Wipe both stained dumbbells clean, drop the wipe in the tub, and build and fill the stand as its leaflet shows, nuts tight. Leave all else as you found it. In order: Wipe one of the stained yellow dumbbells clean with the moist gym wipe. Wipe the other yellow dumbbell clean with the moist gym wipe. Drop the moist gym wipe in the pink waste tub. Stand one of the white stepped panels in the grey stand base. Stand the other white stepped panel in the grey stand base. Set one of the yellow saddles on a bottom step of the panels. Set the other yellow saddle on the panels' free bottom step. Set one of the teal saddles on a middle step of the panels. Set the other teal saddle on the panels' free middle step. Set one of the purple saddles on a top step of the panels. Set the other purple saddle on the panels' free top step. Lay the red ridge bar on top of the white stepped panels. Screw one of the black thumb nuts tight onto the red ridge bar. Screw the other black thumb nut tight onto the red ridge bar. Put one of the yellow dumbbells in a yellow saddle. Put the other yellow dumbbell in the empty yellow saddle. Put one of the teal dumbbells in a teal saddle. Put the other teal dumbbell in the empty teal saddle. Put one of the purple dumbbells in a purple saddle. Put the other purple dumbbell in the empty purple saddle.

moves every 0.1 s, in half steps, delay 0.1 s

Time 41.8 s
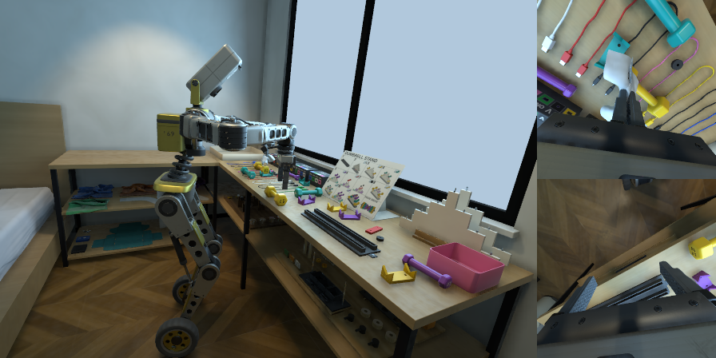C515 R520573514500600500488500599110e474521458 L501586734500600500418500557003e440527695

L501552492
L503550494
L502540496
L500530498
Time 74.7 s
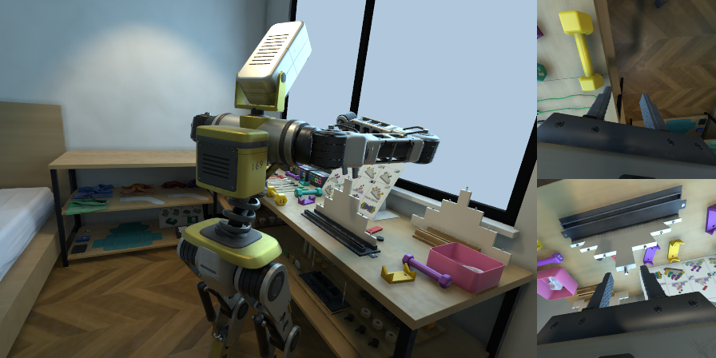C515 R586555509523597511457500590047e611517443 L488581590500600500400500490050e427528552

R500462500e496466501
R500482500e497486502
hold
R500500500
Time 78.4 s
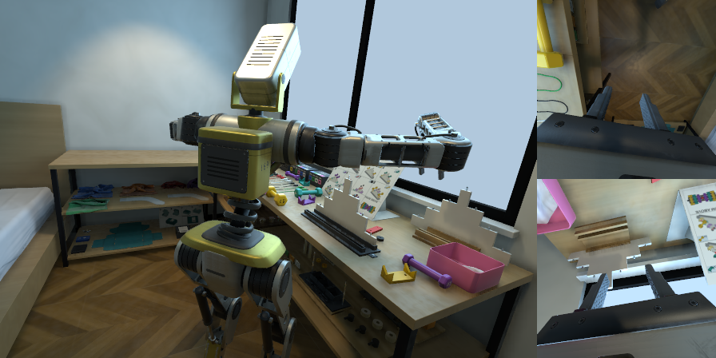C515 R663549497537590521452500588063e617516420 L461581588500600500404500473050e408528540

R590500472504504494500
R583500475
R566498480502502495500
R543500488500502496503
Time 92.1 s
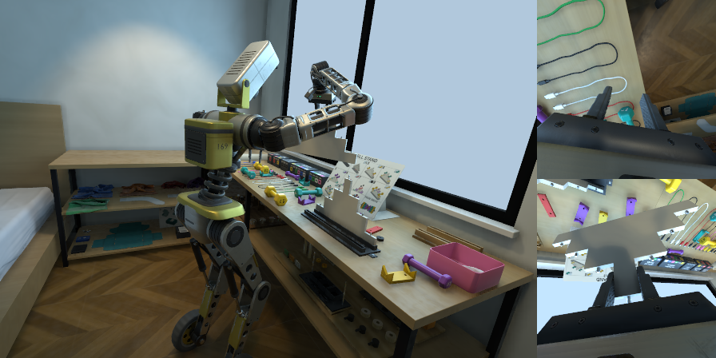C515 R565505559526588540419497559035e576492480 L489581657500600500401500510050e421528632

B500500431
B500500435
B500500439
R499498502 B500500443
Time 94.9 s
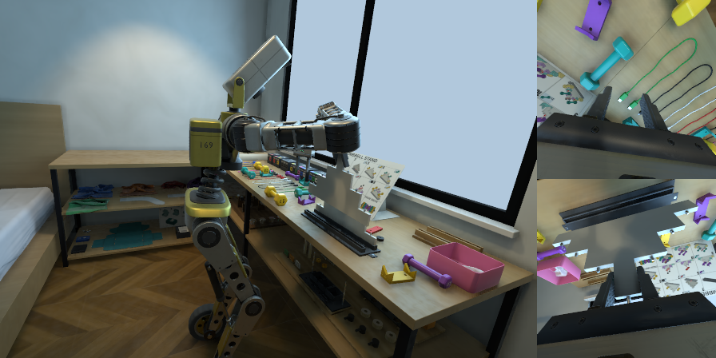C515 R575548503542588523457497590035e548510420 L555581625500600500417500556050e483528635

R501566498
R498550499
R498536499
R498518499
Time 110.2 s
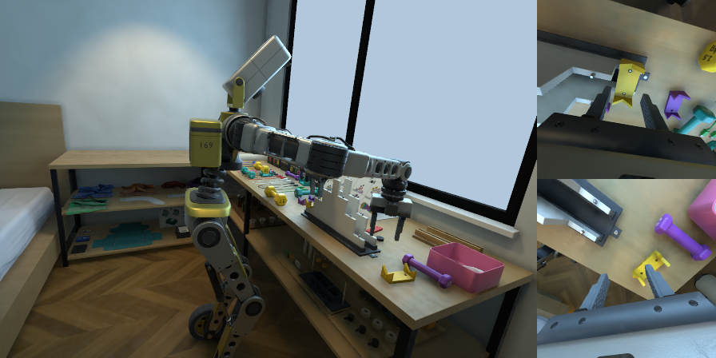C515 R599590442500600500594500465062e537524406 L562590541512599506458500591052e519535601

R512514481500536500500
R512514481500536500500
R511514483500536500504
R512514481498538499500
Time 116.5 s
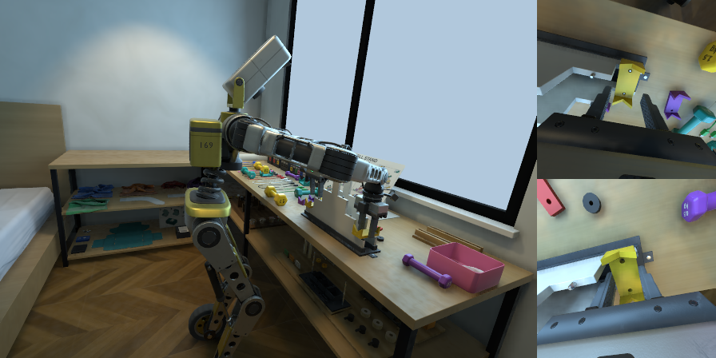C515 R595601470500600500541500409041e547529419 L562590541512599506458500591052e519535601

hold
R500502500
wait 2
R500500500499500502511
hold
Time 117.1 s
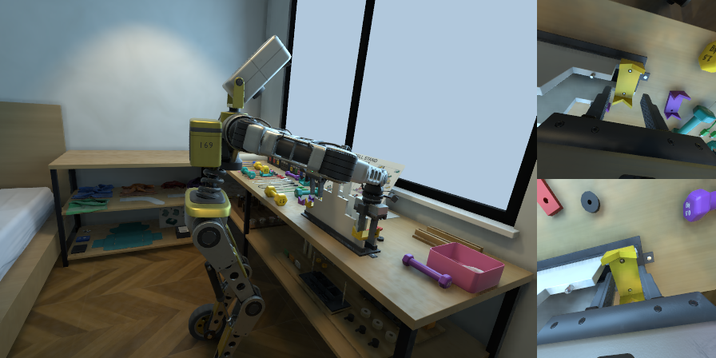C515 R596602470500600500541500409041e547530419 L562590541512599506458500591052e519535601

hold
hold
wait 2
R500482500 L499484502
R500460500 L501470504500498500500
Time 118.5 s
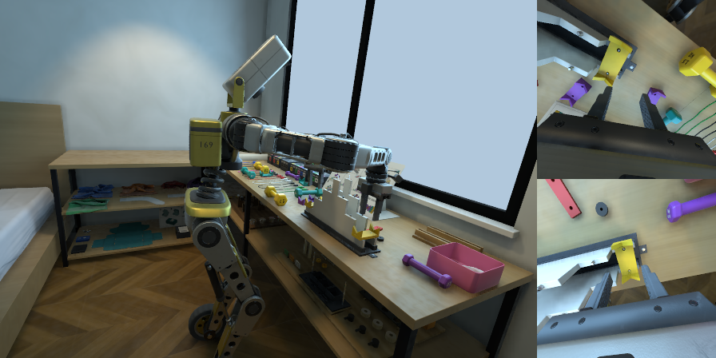C515 R595585470499600500541500409052e547523418 L561584555506600505431500573049e514533609

R500524500 L498508549494464505500
L500506550494466505497
L500506550494466505500
L500508550495464503500
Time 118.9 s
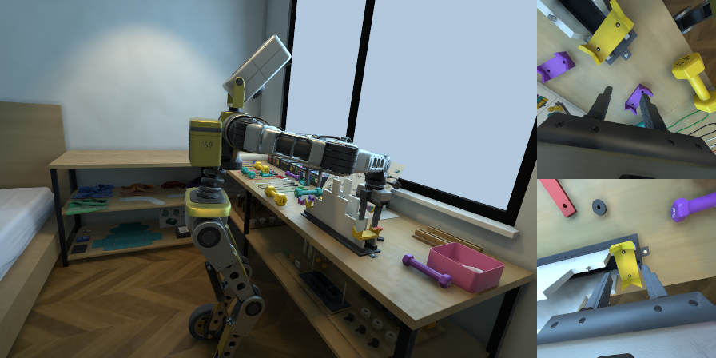C515 R596590470499600500541500409052e547525418 L561585566501600502414500551045e509534616

L500508550493464502500
L500506550493466502500
L500506550493466502500
L500506550494466500497
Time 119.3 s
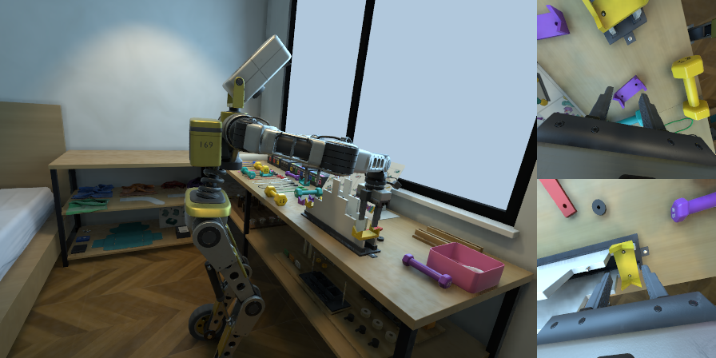C515 R596590470499600500541500409052e547525418 L561587578499600496403500526046e503535621

L500508550496464501500
L502508551494464500500
L502506549494466500500
L500506550494466500500
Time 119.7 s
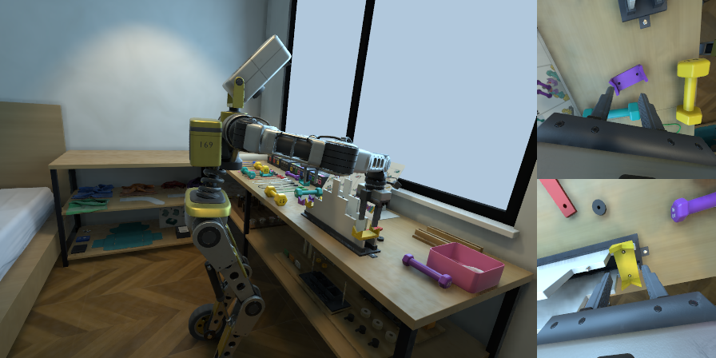C515 R596590470499600500541500409052e547525418 L561589589500600491400500499043e497536626

L502506551494466498500
L502506551494464498500
L502506551494464498497
L502508549492466498500
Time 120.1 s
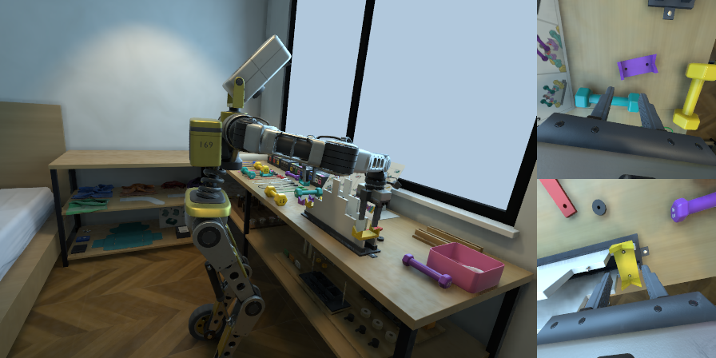C515 R596590470499600500541500409052e547525418 L561590600504599487404500472043e491537630

L502508551493466496500
L502506551495464496500
L504506551495464496500
L504506551495466496500
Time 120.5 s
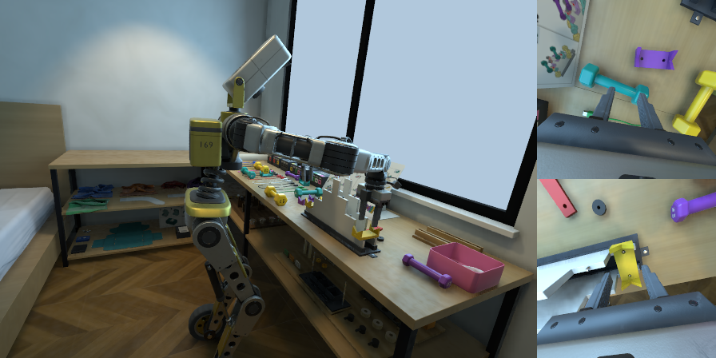C515 R596590470499600500541500409052e547525418 L562591611510598484415500447040e485537633

L504506551495466494497
L501506552495464494500
L501508552495464494500
L504506551497466495500
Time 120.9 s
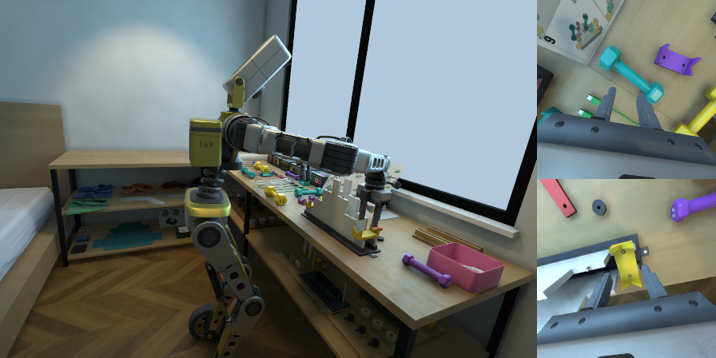C515 R596590470499600500541500409052e547525418 L562593623518597484433500426037e480537635

L504506551497466495500
L503506553497464495500
L503506553498464493497
L503506553498466493500
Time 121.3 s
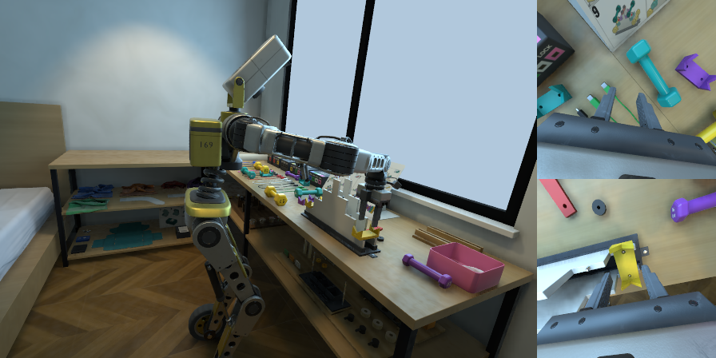C515 R596590470499600500541500409052e547525418 L563594634526596487455500410037e477537636

L502506555498466493500
L502508555498464493500
L502508555500464494500
L502506555500466494500
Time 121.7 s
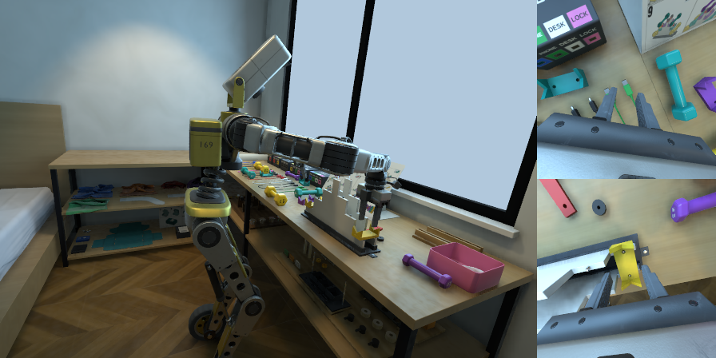C515 R596590470499600500541500409052e547525418 L564596647533594493481500402034e475538636

L502504555500466494497
L500506554500464494500
L502506551502466494500
L501506546502470494500
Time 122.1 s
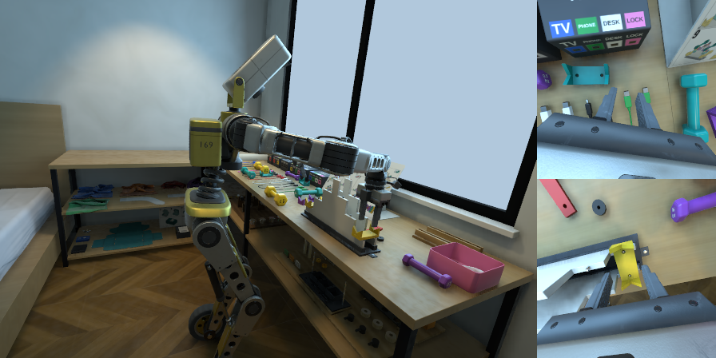C515 R596590470499600500541500409052e547525418 L564597659538592503509499400034e474538636

L502504536502478494500
L501504525501484496500
L500502515
hold
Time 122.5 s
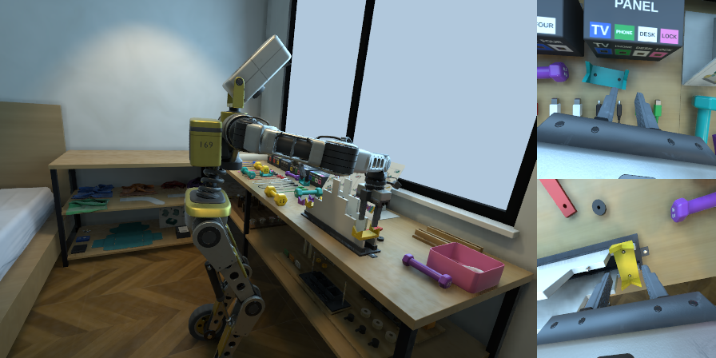C515 R596590470499600500541500409052e547525418 L564598667541591511527499404031e475539636

hold
hold
L500500500500498500500
hold
hold
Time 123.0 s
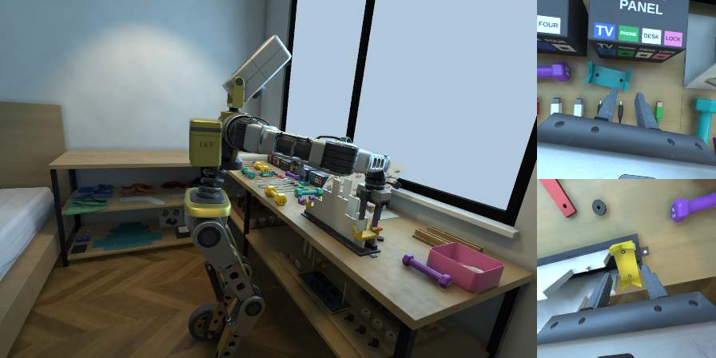C515 R596590470499600500541500409052e547525418 L564598668541591511528499404031e475539636

L508514500
L516530503502500501500
L522546504
L525554505
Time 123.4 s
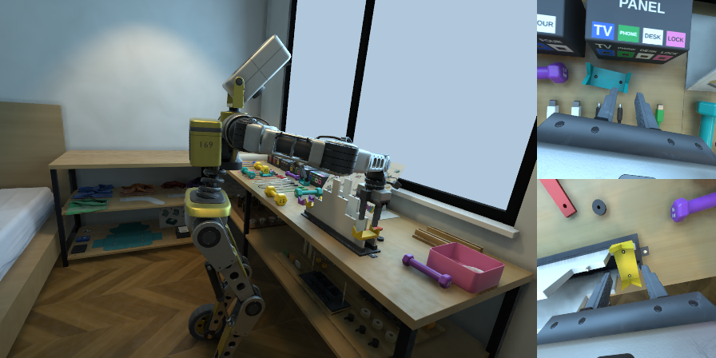C515 R595590470499600500541500409052e547525418 L566601668540591512528500404031e478540635

L522546504
L515532505
L507516504
hold
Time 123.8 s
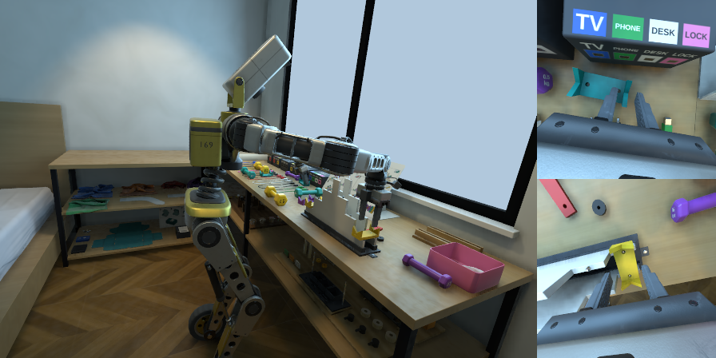C515 R596590470499600500541500409052e547525418 L570611669540591512528500404031e486545630

hold
L500498500500500500469
hold
L500500500
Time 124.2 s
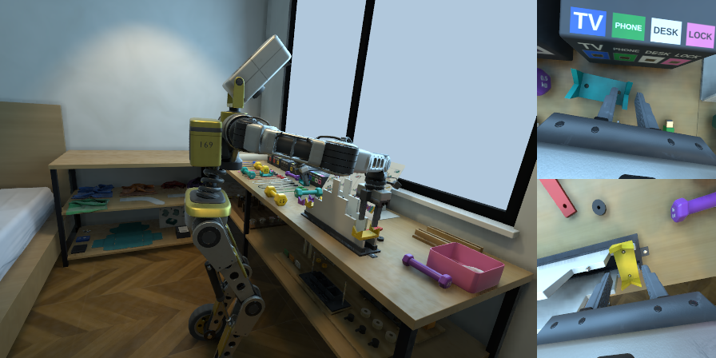C515 R596590470499600500541500409052e547525418 L571612669540591512528500404016e487545629

hold
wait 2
L499482498
L500464494500502500500
L498456479500506500500
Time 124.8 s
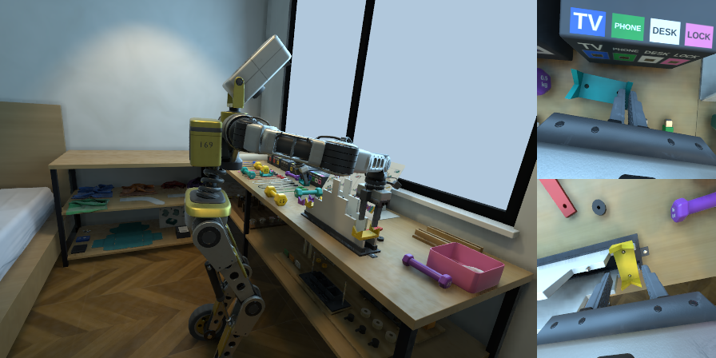C515 R596590470499600500541500409052e547525418 L571610669540591512528500404007e486544630

L498460458500512500500
L495466434500520500500
L493470412500526500500
L492472400500528500500
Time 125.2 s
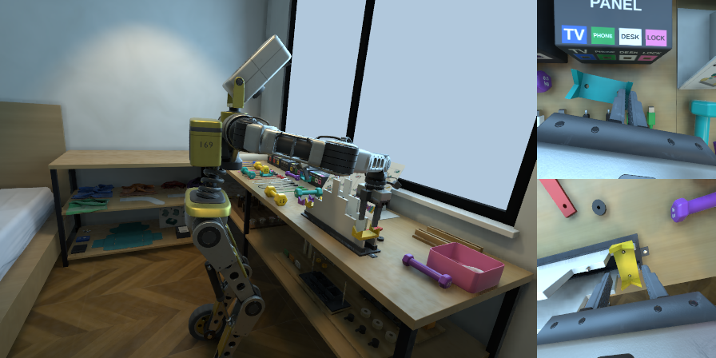C515 R596590470499600500541500409052e547525418 L570601660541591509519501402007e479541634

L493472396498530499500
L494472394498530501500
L492472393499530502500
L492472395500530500500
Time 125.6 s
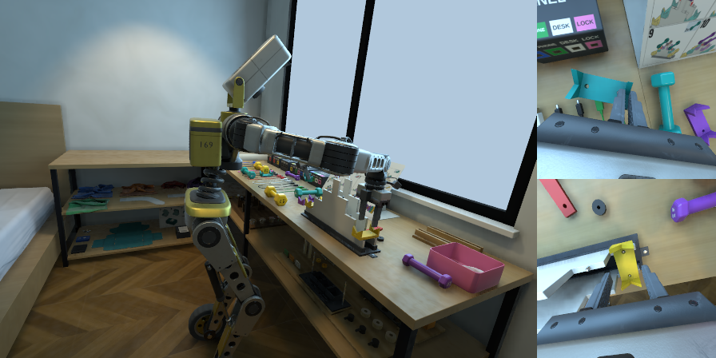C515 R596590470499600500541500409052e547525418 L568595637542591499497500400007e473539636

L493472396498530499500
L493472396498530499500
L492472395500530500500
L490472395500530500500
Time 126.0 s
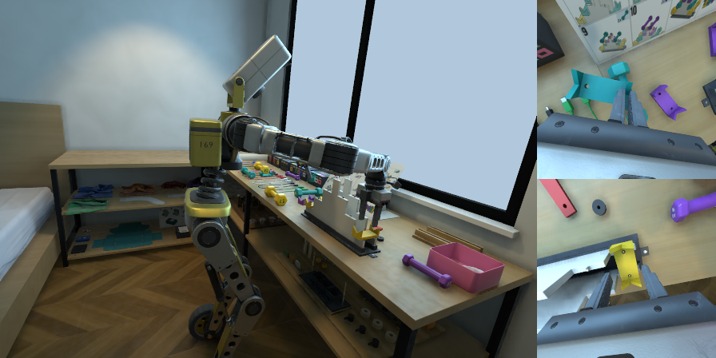C515 R596590470499600500541500409052e547525418 L567589614541591489474500403007e474538637

L492472395499530502500
L492472395499528502500
L492472395500528500500
L492472395500530500500e545496482
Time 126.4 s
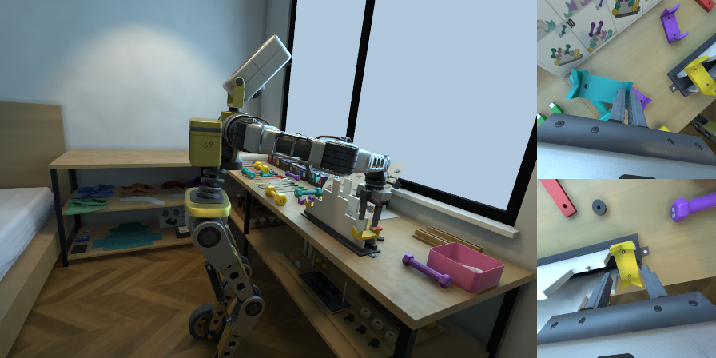C515 R596590470499600500541500409052e547525418 L565583591537591481453500412007e480539634

L491472397498530499500
L491472397498530499500
L489474397500530500500
L489472397500530500500
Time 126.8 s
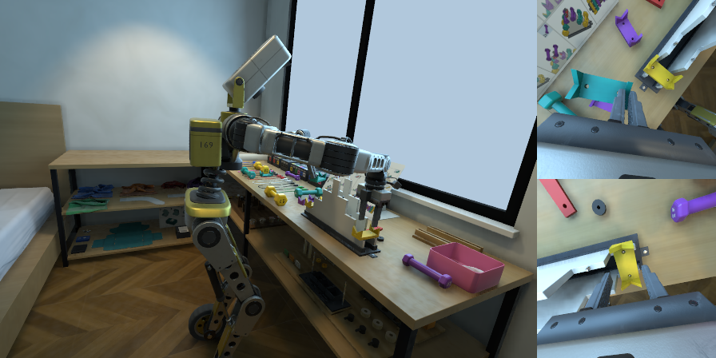C515 R596590470499600500541500409052e547525418 L562577568532591472434500424007e491539629

L489472397500530500500
L491472397500528500500
L491472397500528500500
L491476405498526499500
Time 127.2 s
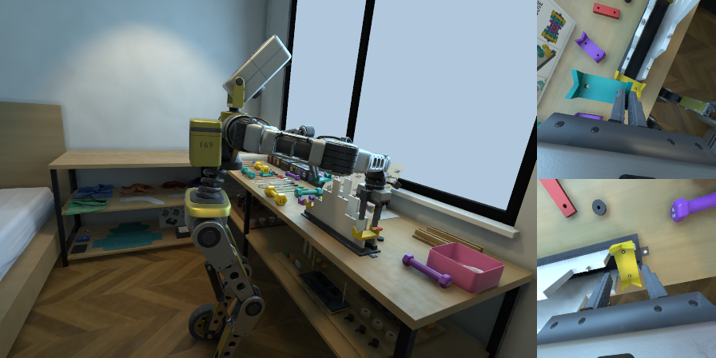C515 R596590470499600500541500409052e547525418 L560570544525591467419501441007e505538619

L492484421498524499500
L494502444500518500500
L496520463500510500500
L499542483
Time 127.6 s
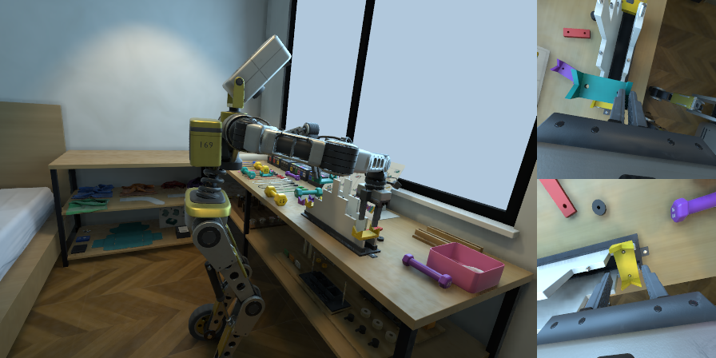C515 R596590470499600500541500409052e547525418 L558568527518591463410500457007e514537608

L499558496
L500554500
L500542500500500500500
L500522500
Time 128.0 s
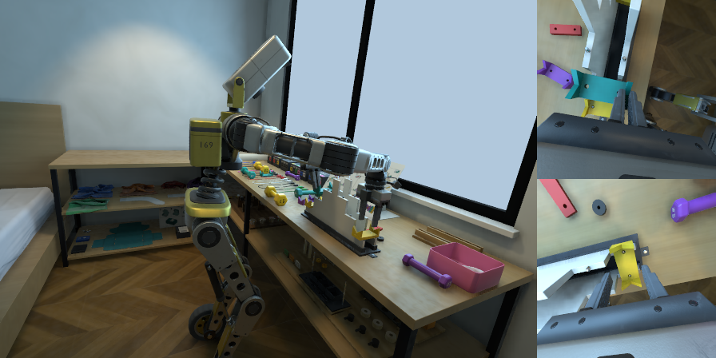C515 R596590471499600500541500409052e547525418 L558578524518591462409500458007e513542607

hold
L499500502
hold
hold
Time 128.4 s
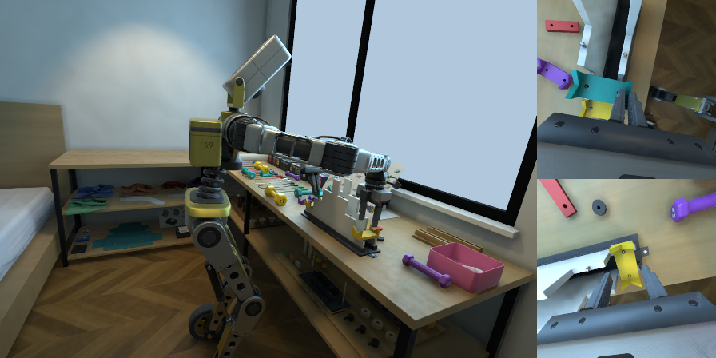C515 R596590470499600500541500409052e547525418 L558581524518591462409500458007e513544607

hold
L502504501
L506510502
L504512501
L500512500
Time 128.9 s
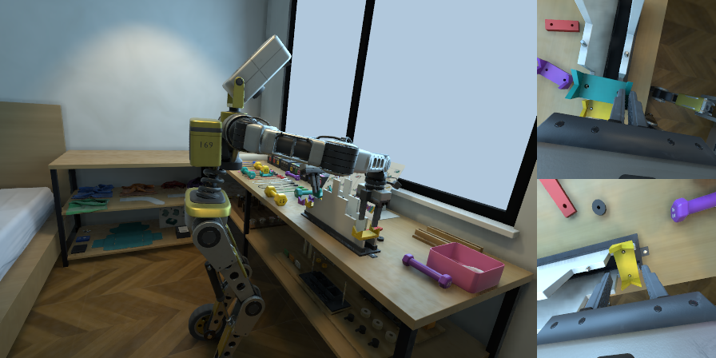C515 R596590470499600500541500409052e547525418 L559582525518591462409500458007e513544607

L500510500
L502510501
L500506500
hold
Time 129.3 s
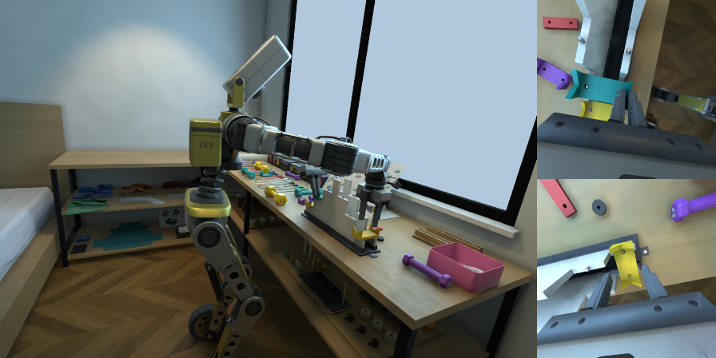C515 R596590470499600500541500409052e547525418 L559585525518591462409500458007e512545607

hold
hold
L500502500499500502513
hold
hold
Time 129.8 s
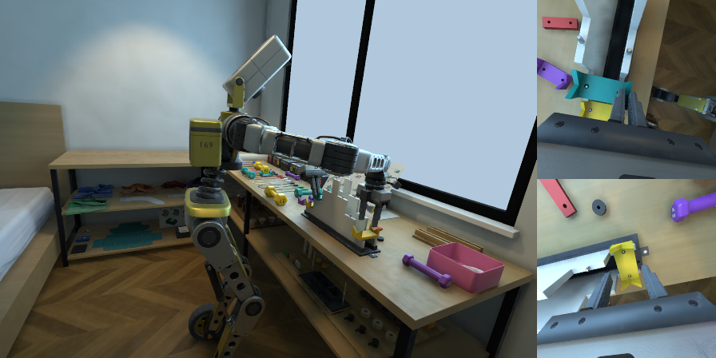C515 R596590470499600500541500409052e547525418 L559585525518591462409500458007e512545607

hold
hold
hold
hold
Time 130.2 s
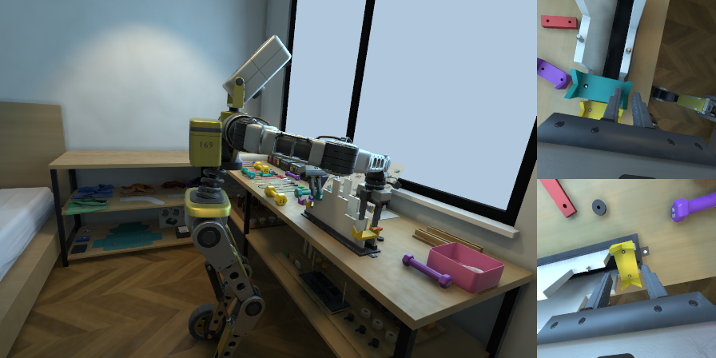C515 R596590470499600500541500409052e547525418 L559585525517591462409500458020e512545607

hold
L500480500
L499462502
L498452508
L495454517502500501500
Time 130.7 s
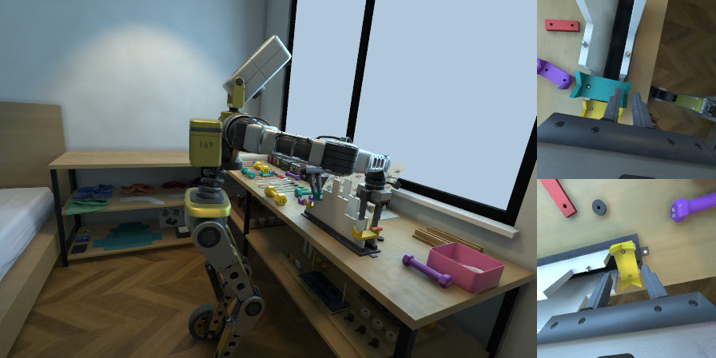C515 R596590470499600500541500409052e547525418 L559581525517591462409500458020e513543607

L490468533506498502500
L485486552508498502500
L476502574509500505500
L471510591511500505500
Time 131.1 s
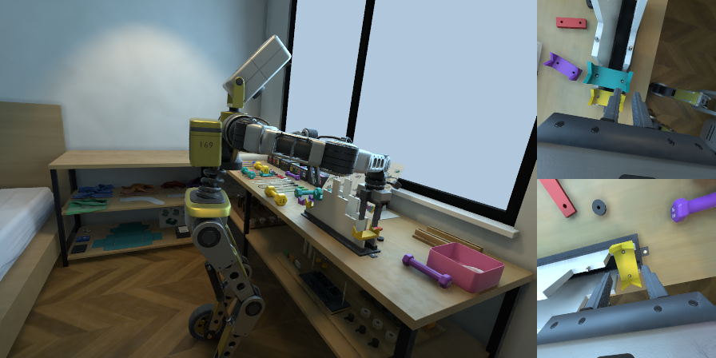C515 R596590470499600500541500409052e547525418 L556574532517592465410500457020e511539612

L466514599513498506500
L466516600512498508503
L466518600512498508500
L467516603513498506500
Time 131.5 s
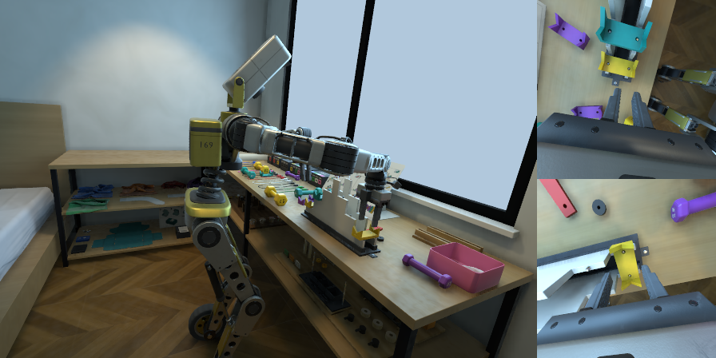C515 R596590470499600500541500409052e547525418 L549577553513596473410500457022e499537624

L467516603513500506500
L465516602512500508500
L465516602514498508500
L468514601515498506500
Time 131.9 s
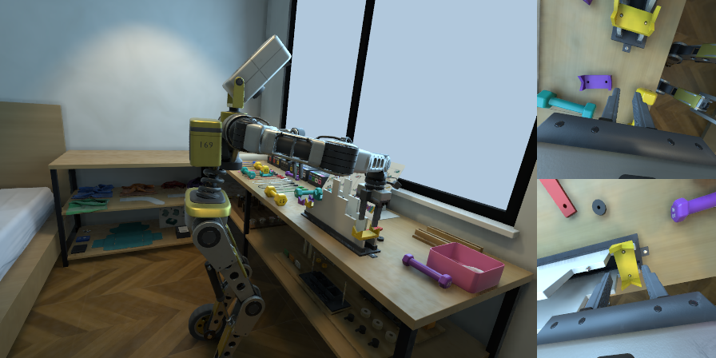C515 R596590470499600500541500409052e547525418 L542580576508598483410500456023e484535634

L468514601513498506500
L467516603513498506500
L467516603513498506500
L465514602512498508503
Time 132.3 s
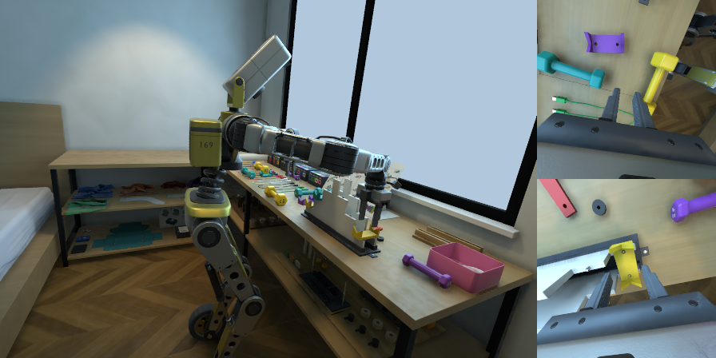C515 R596590470499600500541500409052e547525418 L534583599504600493411500454023e470532639

L465514602512498508500
L467514603515498506500
L468514601515498506500
L466516600512500508500
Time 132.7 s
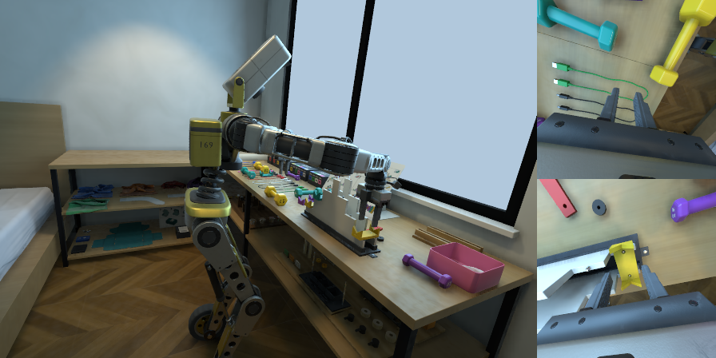C515 R596590470499600500541500409052e547525418 L527587622499600502412500453026e458529641

L467514603513500506500
L467514603513498506500
L465514602513498506500
L466514600513498506500
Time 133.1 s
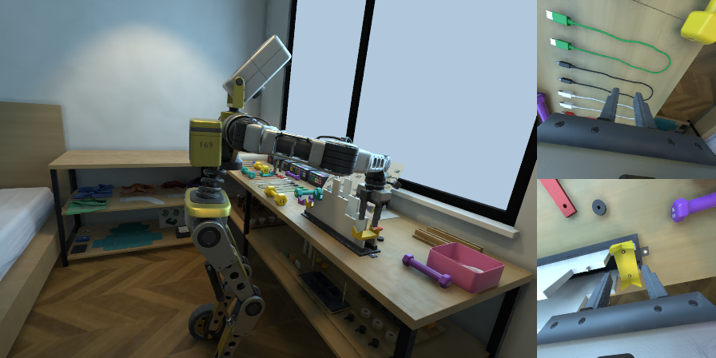C515 R596590470499600500541500409052e547525418 L519590645493599512412500452026e451527641

L468512601515498506500
L467514603514498508503
L465514602512498508500
L468512601513498506500
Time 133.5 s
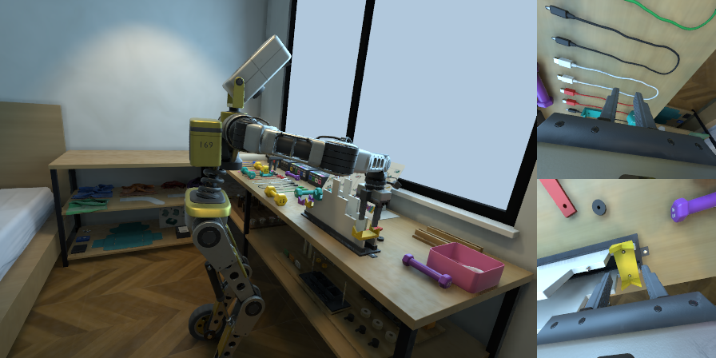C515 R596590470499600500541500409052e547525418 L512593668488597521413500451029e449527641

L468512601513500506500e512500502
L468514601513500506500
L469512597513498506500
L471512590513498506500
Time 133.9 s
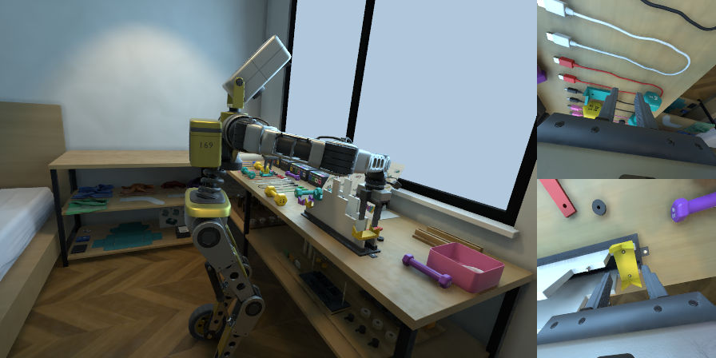C515 R596590470499600500541500409052e547525418 L504596691483594530413500450029e452527641

L479508569509500505500
L486506548507500504500
L495502524
L500502506
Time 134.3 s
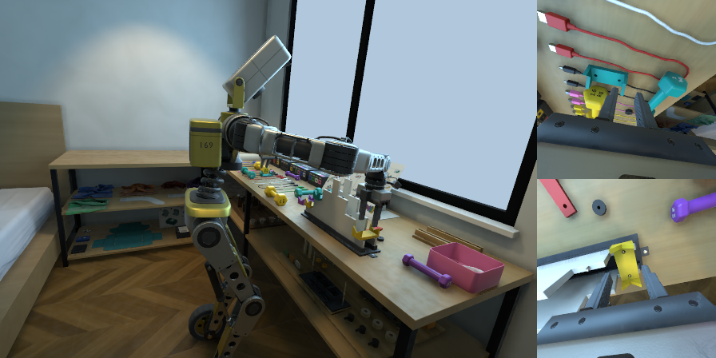C515 R596590470499600500541500409052e547525418 L498598706478591536414499449029e458530641

hold
hold
L498514506
L495530511
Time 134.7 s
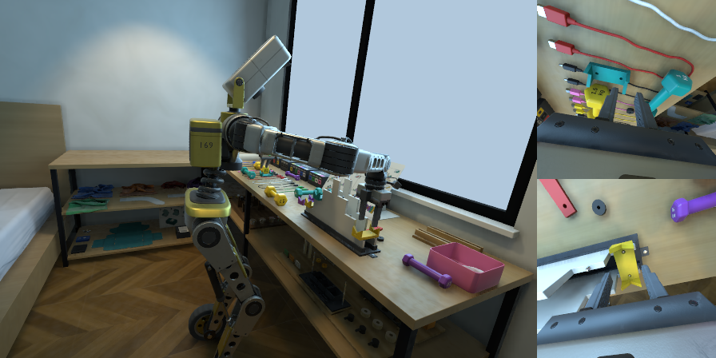C515 R596590470499600500541500409052e547525418 L498598707478591536414500449029e458530641

R500500500 L493546517
L490554520501500498500
L490546518
L492532512
